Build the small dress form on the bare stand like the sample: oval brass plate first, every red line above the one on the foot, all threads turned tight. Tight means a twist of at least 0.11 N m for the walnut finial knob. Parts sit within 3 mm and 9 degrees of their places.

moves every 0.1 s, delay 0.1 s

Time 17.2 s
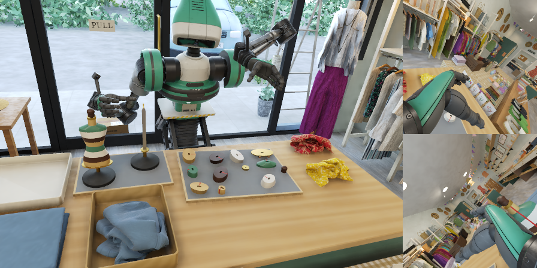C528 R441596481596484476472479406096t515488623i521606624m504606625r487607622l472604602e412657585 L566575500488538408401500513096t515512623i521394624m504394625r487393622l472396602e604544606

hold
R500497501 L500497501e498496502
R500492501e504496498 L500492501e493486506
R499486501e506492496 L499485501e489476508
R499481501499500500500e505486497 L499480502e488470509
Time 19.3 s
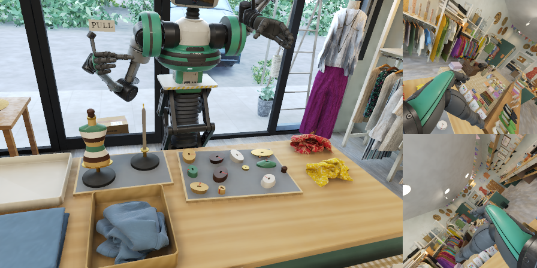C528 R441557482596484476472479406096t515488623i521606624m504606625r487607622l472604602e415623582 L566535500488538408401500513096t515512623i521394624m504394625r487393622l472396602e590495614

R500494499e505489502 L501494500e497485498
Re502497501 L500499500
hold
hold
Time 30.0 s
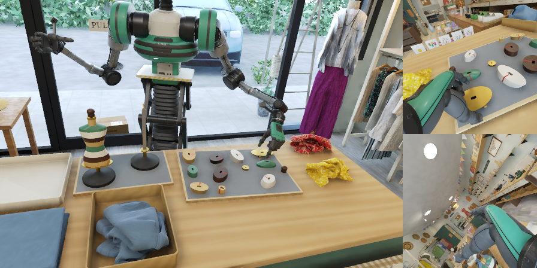C528 R370554520580484442440479423096t515488623i521606624m504606625r487607622l472604602e385618623 L585664525460591493482500598055t516501624i515406625m506456574r490459566l478461560e553610620

L500506500
L500506500
L500505500
L500505500
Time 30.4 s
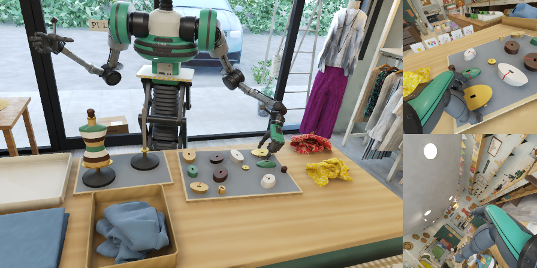C528 R370554520580484442440479423096t515488623i521606624m504606625r487607622l472604602e385618623 L585666525460591492482500598055t516501624i515406625m506456574r490459566l478461560e553611619

L500500500
L499499501t499498501
Lt499499501
hold
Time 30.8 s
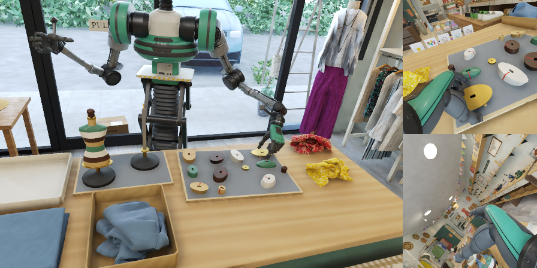C528 R370554520580484442440479423096t515488623i521606624m504606625r487607622l472604602e385618623 L585667525460591493482500598055t516501624i515406625m506456574r490459566l478461560e553611619

L500500500
hold
Li500502500
L500499500t499495499i499508500
Lt499490499i499512500
L500498500t500490500i500512500
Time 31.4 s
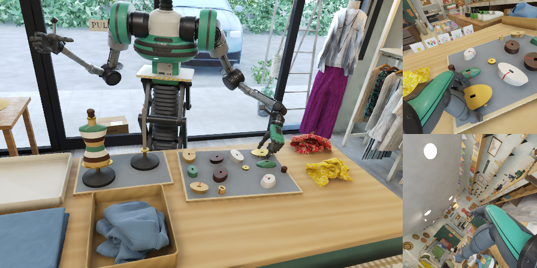C528 R370554520580484442440479423096t515488623i521606624m504606625r487607622l472604602e385618623 L585666525460591493482500598052t515500625i515409625m506456574r490459566l478461560e553611619

Lt500488500i500512500
Lt500488500i500511500
L500500500t500498500i500503500
Lt501490500i502511499m500500498r500500498l501500498
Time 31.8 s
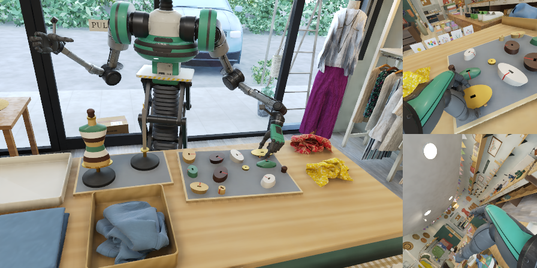C528 R370554520580484442440479423096t515488623i521606624m504606625r487607622l472604602e385618623 L585666525460591492482500598037t515490625i514420626m506456574r490459566l478461560e553611619

Lt502482498i503519497m500500497r500500497
Lt501478497i502521496m500500497l501500497
Lt501477496i502523495m500500497r500500497
Lm500500497r500500497l500500498
Lt501477497m500500497l500500498
L500499500m500500497r500500497l500500498
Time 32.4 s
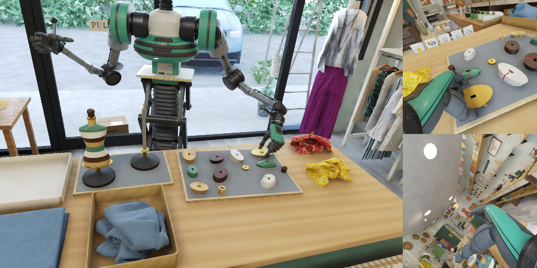C528 R370554520580484442440479423096t515488623i521606624m504606625r487607622l472604602e385618623 L585666525460591493482500598036t515490624i515421625m506456569r490460562l479460556e553611619

L500495500
L500489500m500500497r500500497l500499498
L500484500
L499482499500499500500m500500497r499499498l500499498
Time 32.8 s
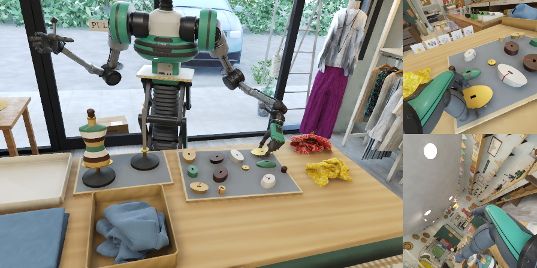C528 R370554520580484442440479423096t515488623i521606624m504606625r487607622l472604602e385618623 L585664525460591493482500598036t515490624i515422625m506456566r491460559l479460554e553610620

L493479493
L484477486500499500500m500499498r500499499l500499498
L472476478
L461475472500499500500r500499499
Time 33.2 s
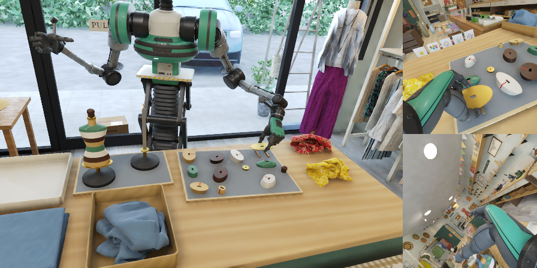C528 R370554520580484442440479423096t515488623i521606624m504606625r487607622l472604602e385618623 L582656522460591492480500598036t515490624i515422625m506456563r490459557l478459552e553610621

L453474470
L447473471500498500500
L444473474
L444472478
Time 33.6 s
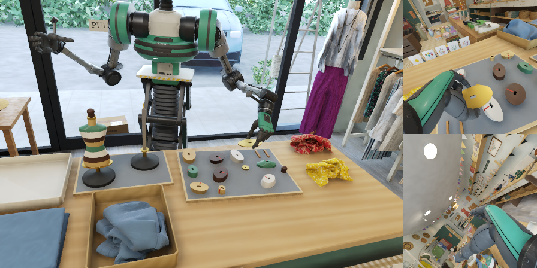C528 R370554520580484442440479423096t515488623i521606624m504606625r487607622l472604602e385618623 L562645510461592492479500598036t515490624i515422625m506455562r490458556l478458551e551612617

L443472482499499501500e486509483
L442471485500498501500
L441470488
L441470491500499500500
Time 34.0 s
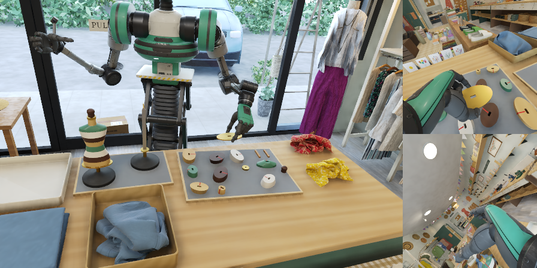C528 R370554520580484442440479423096t515488623i521606624m504606625r487607622l472604602e385618623 L538633501461591490476500597036t515490624i515422625m506455562r490458556l478458551e546616610

L441469494
L442468496500499501500
L442468499500499501500
L442468501
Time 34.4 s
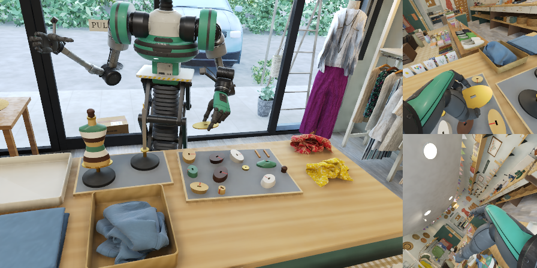C528 R370554520580484442440479423096t515488623i521606624m504606625r487607622l472604602e385618623 L512620498461591490475500597036t515490624i515422625m506455562r490458556l478458551e540618599

L442468503500499500500
L443468505e480496464
L450472505e488492464
L458478503e495489466
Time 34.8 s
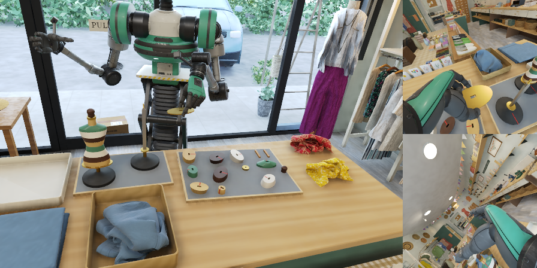C528 R370554520580484442440479423096t515488623i521606624m504606625r487607622l472604602e385618623 L487606499461592489473500596036t515490624i515422625m506455562r490458556l478458551e530618585

L469485501500500501500e495490474
L480490499
L490496500
L496498500
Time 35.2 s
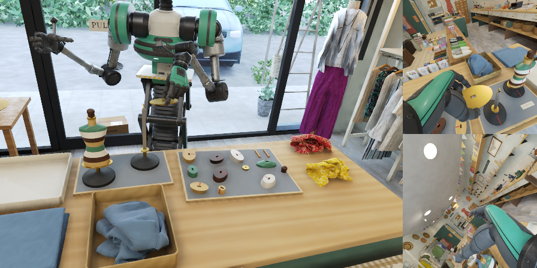C528 R370554520580484442440479423096t515488623i521606624m504606625r487607622l472604602e385618623 L473599499461591488472500596036t515490624i515422625m506455562r490458556l478458551e528614573

hold
L501499500500500500500
L500500500
L493499498e501496493
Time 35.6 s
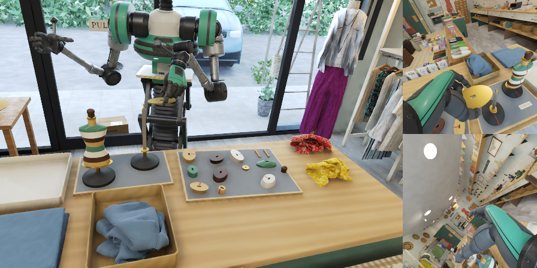C528 R370554520580484442440479423096t515488623i521606624m504606625r487607622l472604602e385618623 L472599499461591489473500596036t515490624i515422625m506455562r490458556l478458551e527614573

L483498496e501492485
L472498494500499500500e499487478
L464498492e495484473
L468500492e497485477
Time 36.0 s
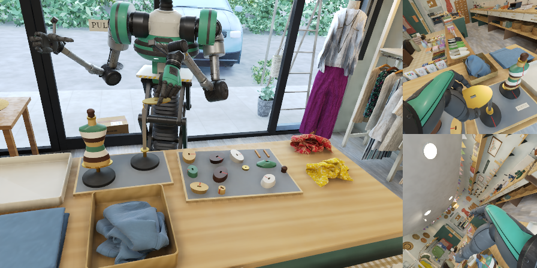C528 R370554520580484442440479423096t515488623i521606624m504606625r487607622l472604602e385618623 L465599497461591489472500596036t515490624i515422625m506455562r490458556l478458551e527611567

L479503495e497491487
L490502498500499501500e497497496
hold
L500499501
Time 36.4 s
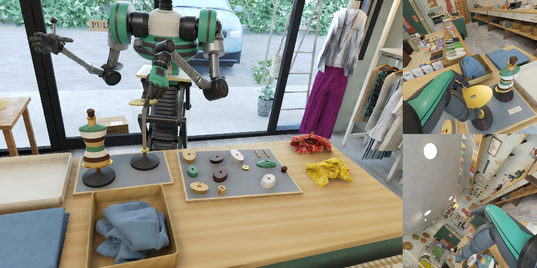C528 R370554520580484442440479423096t515488623i521606624m504606625r487607622l472604602e385618623 L455600495461591488471500596036t515490624i515422625m506455562r490458556l478458551e525607561

hold
hold
L500501500
L500503500
